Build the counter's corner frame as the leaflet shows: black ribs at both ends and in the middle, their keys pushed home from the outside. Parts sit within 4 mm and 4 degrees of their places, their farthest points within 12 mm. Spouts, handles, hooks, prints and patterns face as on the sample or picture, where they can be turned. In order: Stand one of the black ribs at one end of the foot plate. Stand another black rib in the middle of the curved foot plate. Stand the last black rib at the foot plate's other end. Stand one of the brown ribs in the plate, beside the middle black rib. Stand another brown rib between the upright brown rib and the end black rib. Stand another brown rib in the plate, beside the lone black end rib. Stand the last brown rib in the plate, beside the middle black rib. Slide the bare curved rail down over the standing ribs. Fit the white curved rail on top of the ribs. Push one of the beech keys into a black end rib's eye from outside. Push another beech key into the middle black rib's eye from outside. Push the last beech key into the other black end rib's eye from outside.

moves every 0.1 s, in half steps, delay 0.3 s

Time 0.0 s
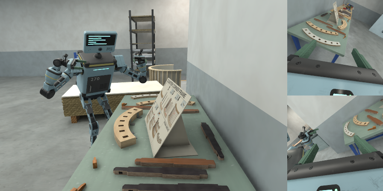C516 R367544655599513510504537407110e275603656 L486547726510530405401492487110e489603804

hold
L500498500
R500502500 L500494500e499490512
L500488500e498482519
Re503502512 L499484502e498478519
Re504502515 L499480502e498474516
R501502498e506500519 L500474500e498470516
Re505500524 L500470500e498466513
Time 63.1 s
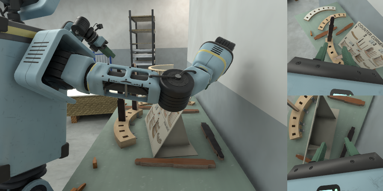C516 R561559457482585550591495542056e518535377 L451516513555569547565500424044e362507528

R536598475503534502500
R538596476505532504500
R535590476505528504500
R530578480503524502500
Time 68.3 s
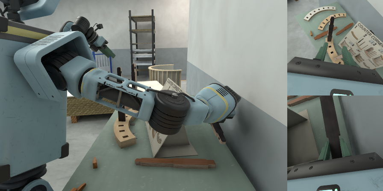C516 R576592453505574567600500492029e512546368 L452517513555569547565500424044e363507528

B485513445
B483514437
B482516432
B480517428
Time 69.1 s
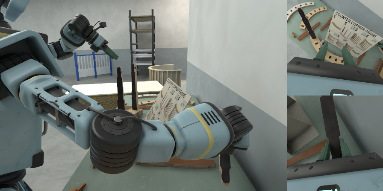C516 R561593385526574562592500461029e470546322 L462517481567569527538500407044e384507523

B486512448
B489510458
B492507469
B495504482
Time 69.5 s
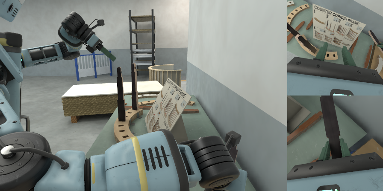C516 R541592346538574556582500443029e441546304 L463516460571569513518500402044e395507517

hold
hold
hold
hold
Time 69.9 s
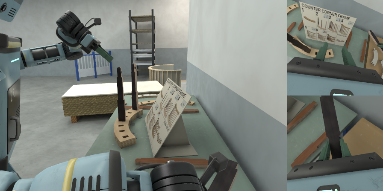C516 R531592332543574552577500437029e431546299 L462516452572569507510500401044e398507515

hold
R496490502501504506500
R494478508502508514500
R489460514504512525500
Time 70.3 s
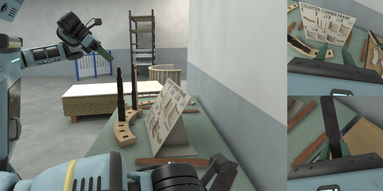C516 R531592332542574552577500437029e431546299 L463517452572569507510500401044e398507515

R484446518506518535500
R479432522506524542500
R477428528505528546500
R477436540505530546500
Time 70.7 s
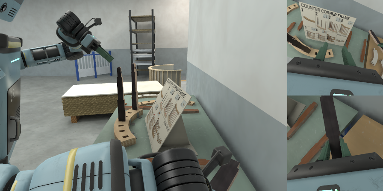C516 R530588334537577551573509433029e433543299 L463517452572569507510500401044e398507515

R479446554505532546500
R478460569506536545500
R476468582508538543500
R476476589506538542500
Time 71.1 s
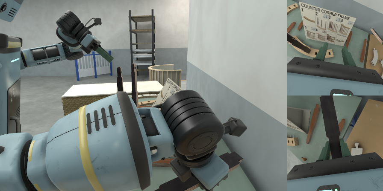C516 R525573340520585548550533420029e439538303 L462516452572569507510500401044e398507515

R478476593506540542500
R479478592503540542500
R479478592500540543500
R477478590499538542500
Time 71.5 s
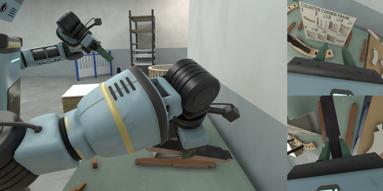C516 R519565360503588548507548413029e447538314 L463516452572569507510500401044e398507515

R477476590498538543500
R477476590495538544500
R477478590493538542500e527486558
R477478590492538541500e524484558
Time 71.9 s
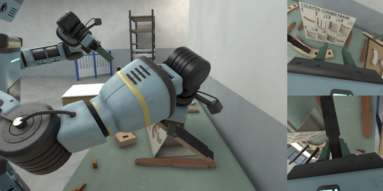C516 R515561378491587549471545415029e453538322 L463517452572569507510500401044e398507515

R477476590489538542500e523478560
R476478592489536542500e521476558 L504496498501496498500
R474480591491532536500e516484559 L509488494500490497512
R467486590497522528500e509500552 L516482485496480495500
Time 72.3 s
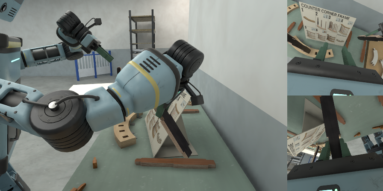C516 R509555400475584549432521429029e460534340 L463516452572569507510500401044e398507515

R460492590506512519500 L523480480495470494500
R453506590513502510500 L534490475491462496500e519464442
R449506592522496501500 L541494476489458494500e516458435
R451506586522494497500 L540504480489460494500e514468435
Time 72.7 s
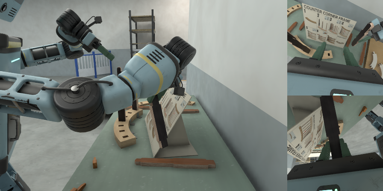C516 R502552421465579550417499444029e462534351 L465514450573567514522498402056e401504508

R458508573520494497500 L536512485491466496500e510478443
R469504554514494498500 L529510492494476498500e507486458
R480506533508496499500 L518512496497486500500
R491500516 L508506499498492499500
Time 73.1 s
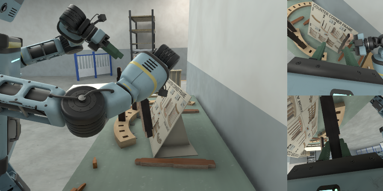C516 R491553440462571560419505442029e461541355 L474514445568567531549489414056e404496494

hold
hold
hold
L508506503
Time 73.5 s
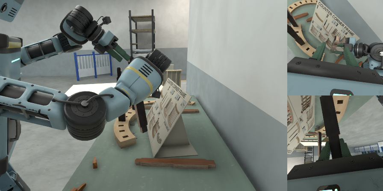C516 R487554446461567563420509441029e461543357 L477515445565567536558487420056e405496490

L515512506
L523520512
L531526516
L532528517
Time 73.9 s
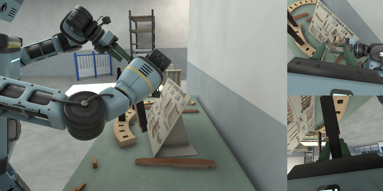C516 R487554446461567563420509441029e461543357 L478516445565567536558487420056e405497490

L528526513
L520520510
L512512507
L505506504
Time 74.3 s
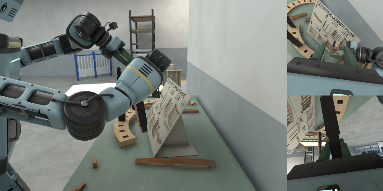C516 R487554446461567563420509441029e461543357 L485522448565567536558487420056e406501490

hold
hold
L500500500500500500460
L500500500500500500460
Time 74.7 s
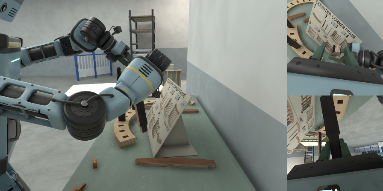C516 R487554446461567563420509441029e461543357 L487524450565567536558487420056e406502491

L500500500500500500460
L498500499500500500460
hold
hold
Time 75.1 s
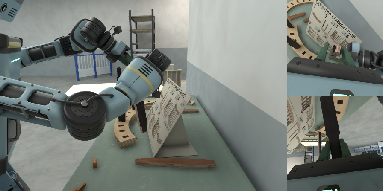C516 R487554446461567563420509441029e461543357 L487524450565567536558487420026e406502491

L500500500
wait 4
L500498500
hold
hold
hold
R500502500500500500533
hold
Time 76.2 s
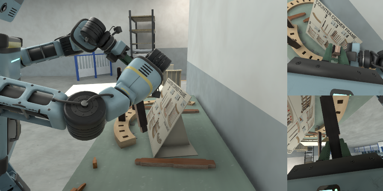C516 R487554446461567563420509441029e461543357 L487524450565567536558487420018e406502490

hold
hold
hold
hold
R502496497 L496500502500502503500
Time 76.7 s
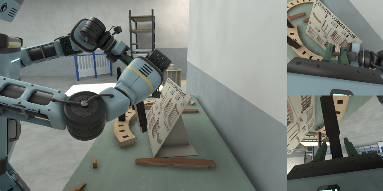C516 R487554446461567563420509441059e461543357 L487524450565567536558487420018e406502490

R506488492 L488500506502504504500
R513478480 L479502512504508508500
R519466464 L468508516505514514500
R521462456501500498500 L464514518506516515500
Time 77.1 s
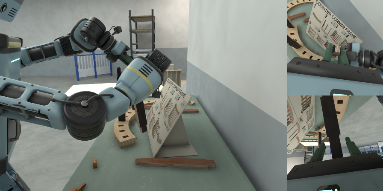C516 R488554446461567563420509441062e461542357 L486524450564568535557488419018e406502492

R517470450505500494500 L467518518506514515500
R502492454511498486538 L475522514504510511500
R482518467518494476500 L485522506502506507500
R461540486522492467500 L494518501
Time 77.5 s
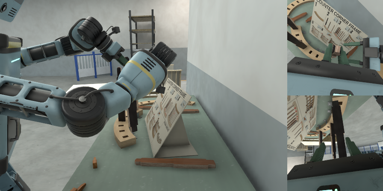C516 R491547439462567563420510441062e461539354 L481526453562572532551495414018e404502497

R444552498525492456500 L500512500
R435558506526492452500 L500506500
R433560510524492451500
R436556509523492450500e443552440
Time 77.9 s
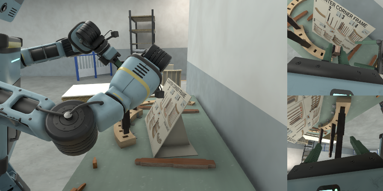C516 R486552432473564572428536441100e455549336 L477531455559574531546500411018e404504501

R443552510521494448500
R450544513520496447500
R459536514515496446500
R465532516512498447500
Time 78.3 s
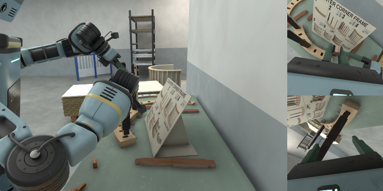C516 R472565434493557582452570447100e443560322 L477531455559574531546500411018e404504501

R470530517511500446500
R471528516510500447500
R473524512506502452500
R479518512504504461500
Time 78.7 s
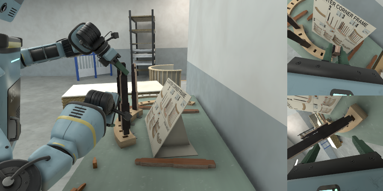C516 R463572437512545588486589456100e433567317 L477531455559574531546500411018e404504501

R487512508503502472500
R495508504501502486500
hold
R500500500
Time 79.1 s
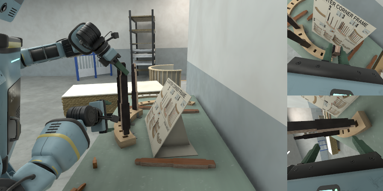C516 R457577440526534590516591461100e424575317 L477531455559574531546500411018e404504501

hold
hold
L498500499
L497502500
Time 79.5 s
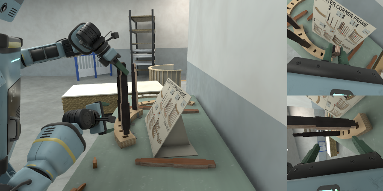C516 R457578440528533590519590461100e423577317 L477531455559574531546500411018e404504501

L497504500
L499504502
L499504502
L497506500
L497506500
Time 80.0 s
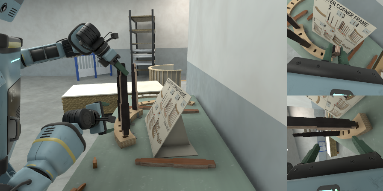C516 R457578440528533590519590461100e423577317 L477532455559574531546500411018e404504502

L497506500
L497506500
L497510500
L499512502
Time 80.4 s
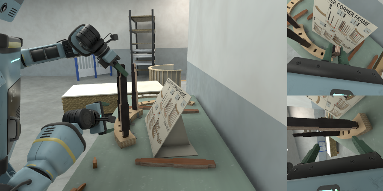C516 R457578440528533590519590461100e423577317 L476533455559574531546500411018e403505502

L500514500
L500510500
L500508500
L500508500
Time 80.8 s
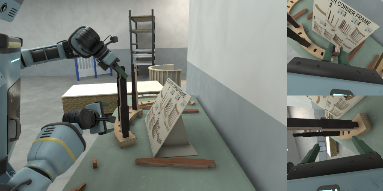C516 R457578440528533590519590461100e423577317 L476536455560574531546500411018e403507503

hold
hold
hold
L500508500
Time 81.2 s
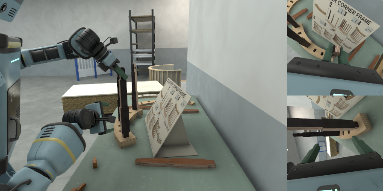C516 R457578440528533590519590461100e423577317 L476536455560574531546500411018e404507503

L500514500
L500524500
L500530500
L500534500
L500534500
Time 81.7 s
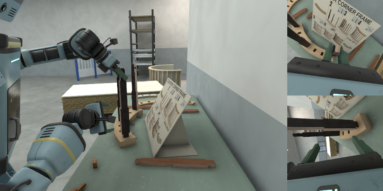C516 R457578440528533590519590461100e423577317 L476538455560574531546500411018e404508503

L500528500
L500524500
L502526501
hold
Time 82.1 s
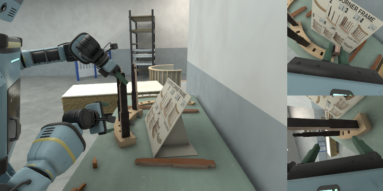C516 R457577440528533590519590461100e423576317 L476542455560574531546500411018e404510503

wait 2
L503520500
L503514500
L502508501
L502502501499500502526
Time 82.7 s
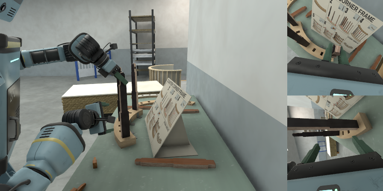C516 R457578440528533590519590461100e423577317 L476542455560573531546500411018e404510503

hold
hold
hold
R501502498498500499466 L498498499
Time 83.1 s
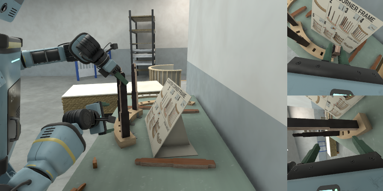C516 R457578440528533590519590461100e424577317 L476542455560574531546500411019e404510504

R507506488496502499500 L496494499
R513510472490506497500 L491486496
R527520448480510497500e502470467 L483474492
R538528426472514497500e506454455 L477464488
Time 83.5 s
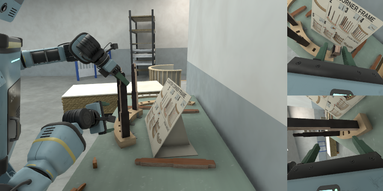C516 R457578439529534590520590460089e424576317 L476542455560574531546500411044e404510504

R547530410466518495500e504446451 L472458487501500498500
R550534403462518494500e503444452 L474460488
R553532400459518494500e504442458 L482468491e495474496
R551534398458518496500e505446464 L489484494e497476498
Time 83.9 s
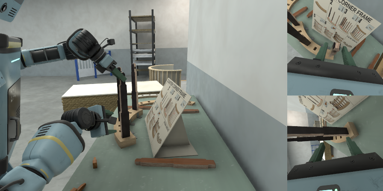C516 R464582427537547580518581444066e424567308 L472535453560574531546500411044e403506503

R552532397458518496500e506448469 L494492498
R552532397460518497500e505454476
R554530398460516497500e504460481
R552530397458516499500
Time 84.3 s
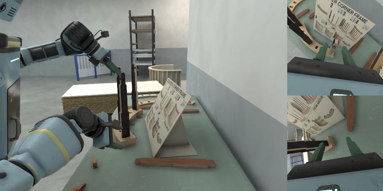C516 R476589404549566556512559420066e425555299 L468529451560573531546500411044e402501503

R550530397458516499500
R550528397458514499500
R546526405462514501500
R540522417467514500500
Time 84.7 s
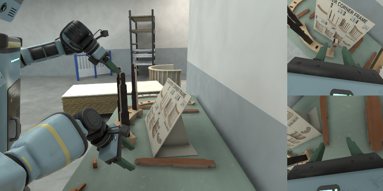C516 R486595384556577531503535407066e426548296 L468529451560573531546500411044e402501503

R527516440474510501500
R518510463484506501500
R508504483493502500500
R502502494
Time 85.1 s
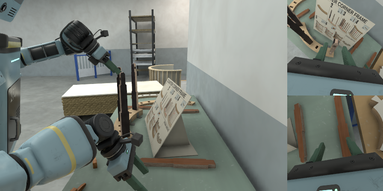C516 R497601362558582500492505400066e427547296 L468529451560573531546500411044e402501503

hold
hold
R504508501
R508518499
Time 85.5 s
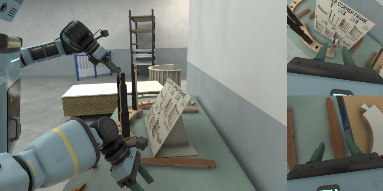C516 R499602358558582495491500400066e427547296 L468529451560573531546500411044e402501503

R517532498
R522542497
R524542498
R524536498
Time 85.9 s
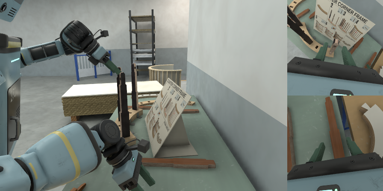C516 R501605358558582495491500400066e427548297 L468529451560573531546500411044e402501503

R520532497
R517526498
R513520500
R508512499500500500460
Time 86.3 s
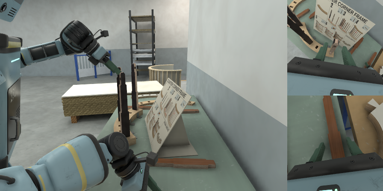C516 R506614358557582495491500400066e428555301 L468529451560574531546500411044e402501503

R503504500500500500460
R501502498500500500460
R501502498499500502460
R500502500499500502490
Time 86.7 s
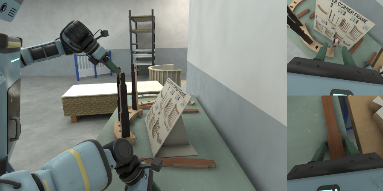C516 R508617358558582495491500400044e428557302 L468529451560573531546500411044e402501503

R500502500500500500490
R500502500500500500490 L500500500
R497496500 L492496501496500499500
R497486500 L479490504490500500512
R494470501e506478489 L460484510482502501500e482494541
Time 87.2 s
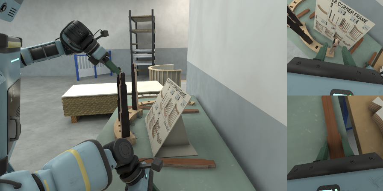C516 R508617357558582495491500400039e428557303 L468529451560574531546500411044e402501503

R490458503502498501500 L446478512473502502500e468482556
R480454510505490504500 L434474511466502505500e462490564
R470454517506482505500 L430472507461502506500e464508565
R455468526510470510500 L436490502456502509500
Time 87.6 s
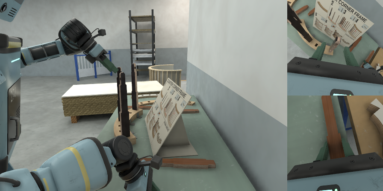C516 R507613357557582495491500400039e429553301 L461527453560576523546491411056e398499511

R445474536514460511500 L445502496453502512500
R439476542517454510500 L460520490450502513500
R432480544520450510500 L470540490451500516500
R432480544521450508500 L480558490451502518500
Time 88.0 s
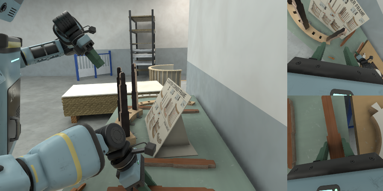C516 R499604362552585510509506401039e427541294 L447523454557582497545466417056e391505525

R431478546522450507500 L486566489453502520500
R432476551524450505500 L489564492458502519500
R436470555526452502500 L490552493464502515500
R439466562530454500500 L494538495473502512500
